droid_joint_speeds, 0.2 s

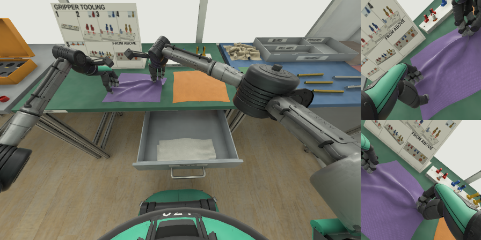R joints 87 0 -82 52 54 -56 49, 669 101 862, -2 13 -99, 98 19 1, 0, tips 14 44 122, 21 54 126, 4 53 125, -13 48 122, -28 50 109. L joints 53 41 -30 84 44 -75 15, 633 297 849, -7 0 -100, -100 7 7, 44, tips 15 -17 124, 21 -76 125, 4 -76 125, -12 -77 122, -28 -79 110. Torso joints 211. Base. Head -3 46. Camera 149 -4 1248, 57 -3 -82, -5 -100 1

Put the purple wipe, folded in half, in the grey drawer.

[0.00, 0.00, 0.00, 0.00, 0.00, 0.00, 0.00, 1.00, 0.000, 0.000, 0.000, 0.000, 0.000, 0.000, 0.000, 0.000, 0.000, 0.000, 0.000, 0.000, 0.000, 0.000, 0.000, -0.07, -0.01, -0.01, -0.03, -0.03, 0.09, -0.01, 0.54, 0.000, 0.000, 0.000, 0.000, 0.000, 0.000, 0.000, 0.000, 0.000, 0.000, 0.000, 0.000, 0.000, 0.000, 0.000, 0.000, 0.000, 0.000, 0.00, 0.00, 0.00]
